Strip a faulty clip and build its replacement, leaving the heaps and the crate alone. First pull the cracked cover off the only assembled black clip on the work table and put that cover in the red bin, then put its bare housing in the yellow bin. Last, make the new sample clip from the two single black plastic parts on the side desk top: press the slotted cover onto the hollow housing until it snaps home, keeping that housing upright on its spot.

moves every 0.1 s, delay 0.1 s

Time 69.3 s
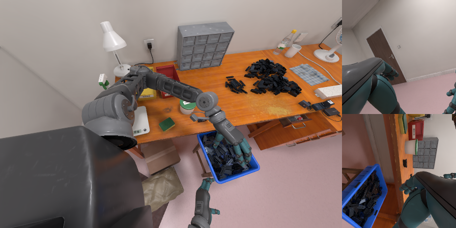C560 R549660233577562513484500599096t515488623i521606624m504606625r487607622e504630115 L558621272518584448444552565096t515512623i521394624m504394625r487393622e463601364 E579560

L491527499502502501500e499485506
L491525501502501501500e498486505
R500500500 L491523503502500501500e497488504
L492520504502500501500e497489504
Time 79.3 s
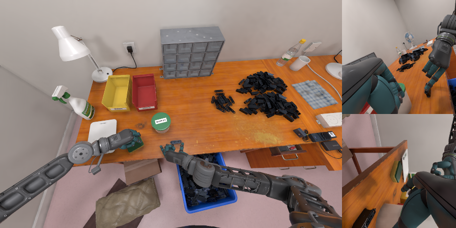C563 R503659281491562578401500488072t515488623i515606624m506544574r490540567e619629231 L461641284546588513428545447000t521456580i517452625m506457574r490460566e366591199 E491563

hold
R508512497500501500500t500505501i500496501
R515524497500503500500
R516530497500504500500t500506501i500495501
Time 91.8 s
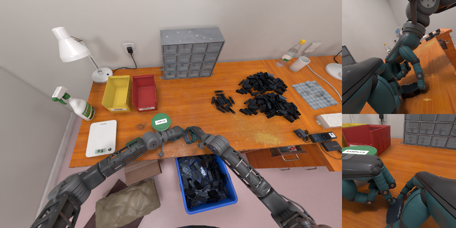C563 R528679300450586492491504600039t518508625i516580626m506544563r490542556e612637208 L518677301545589509424543451000t521456580i515441627m506457574r490460566e408631233 E491563

R509500500 L491532493493501513500
L490533493494500511500i508535484
Rt497512499r500501500 Li507534484
Li507532485
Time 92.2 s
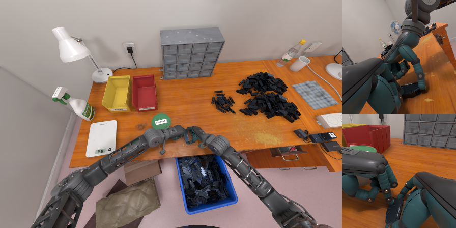C563 R528679300449586492491504599039t519508625i517579626m506545563r490542556e613637208 L519677301538592506421536451000t521456580i516444627m506457574r490460566e409631234 E491563

hold
L491534491i507532485
L491534491495500507500i507533484
L492534490i508533484
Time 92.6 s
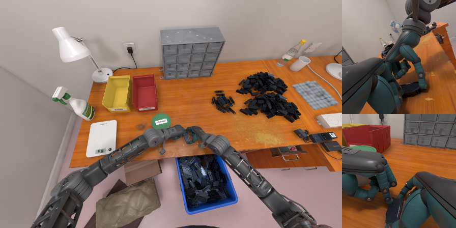C563 R528679300449586492491504599040t519507624i517579626m506545563r490543556e613636208 L518677302538592506421536451000t521456580i516446626m506457574r490460566e409631234 E491563

Li508532483
R509500499 L493534489
R511499499t497512500i499491499 L494534489i507529484
R512499499 L496534490i507529484
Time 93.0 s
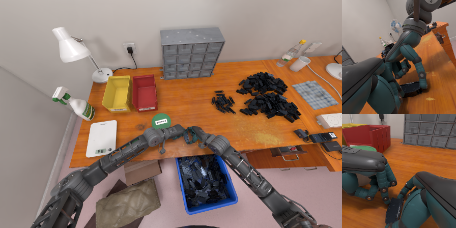C563 R528679300449586492491504599040t519507624i517579626m506545563r490543556e613636208 L518677302538592506421536450000t521456580i517451625m506457574r490460566e409631234 E491563

R507500496t499510500i500492499 Li503510494
L500518493i500501500
R499501497t501511500i500490499 Li500497503
Ri500489498 Li499496503
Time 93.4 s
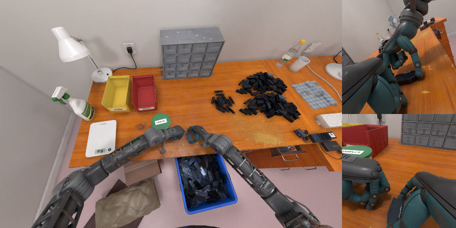C563 R531678300450586492491504600039t516508625i516580626m506545563r490543556e615635208 L517681301534594503419530450000t521458581i521471615m506457574r490460566e410631235 E491563

R501501498t501512499 Li499494504
Li498493505
Li498490506
Li497488507
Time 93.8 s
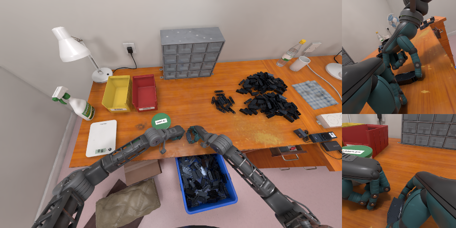C563 R531678300450586492491504600039t517508624i515580625m506545563r490543556e615635208 L517681301533594502419530449000t521458581i521470616m506457574r490460566e410631235 E491563

Rt500510500i501491500 L500518494i497486508
R502501497t500509500 L500518494i496484508
R502501496t500507500i501492500m500500501 Lt500499500i496482508
Rt500508500 Li496481508
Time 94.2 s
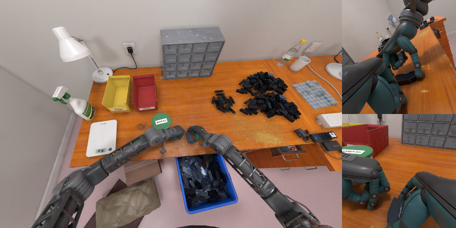C563 R531679300450586492491504600039t517508624i515580626m506545563r490543556e615635207 L516680301533594502419529449000t521458581i520468617m506457574r490460566e410631235 E491563

Ri501491499 Li496479508
R503501499t500510500i501489499 Li495478508
Rm500500499 Li495476509
Rt500511500 L503516496i495474509
L501507495i494472509
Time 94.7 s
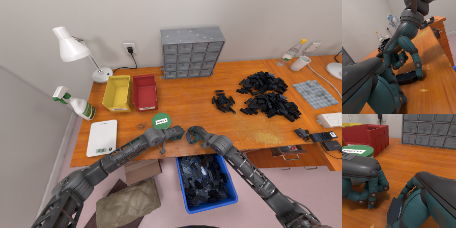C563 R531679299450586492491504600039t517508625i515580626m506545563r490543556e615635207 L516680300533594502419529449000t521458581i520466618m506457574r490460566e410631235 E491563

L497495492i494471509
Rt499511499 L493481491500501501500i495477505
L488470492500503504500i499494501
L486476495499506509500t500499500i501507498
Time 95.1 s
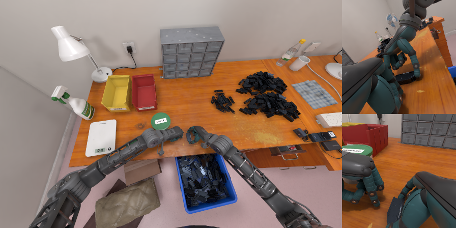C563 R532678299450586492491504600039t517508625i515580626m507545563r490543556e615635208 L513675297531595501418527450000t521457581i515441627m506457574r490460566e404628235 E491563

L489484496499509513500i502510498
Rt500509500i500491499 L492488496499510515500i501507498
Rt500508500i500492499 L491489495498510516500
Rm500500501 L489489495498511516500
